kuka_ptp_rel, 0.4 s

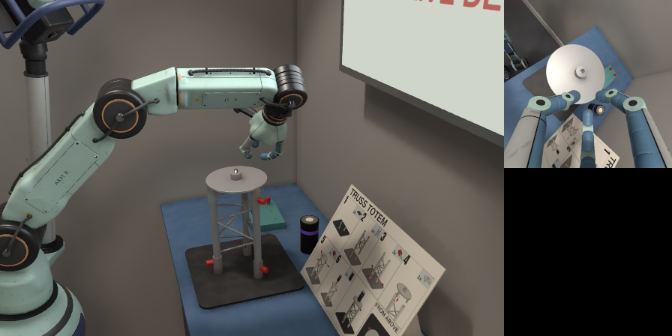R joints -19 30 55 34 97 -26, 463 309 399, -36 51 -78, 72 69 11, 28, tips 0 -22 146, 19 11 147, -19 11 146. Torso joints 235. Base. Camera 623 -836 858, -14 91 -40, 99 13 -4

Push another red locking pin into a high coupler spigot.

PTP_REL {A1 0.15, A2 0.33, A3 -0.53, A4 0.08, A5 0.29, A6 0.01}
GRIP(28.1)
SET_base({forward -61.5, left 30.6, turn_left 0.00})
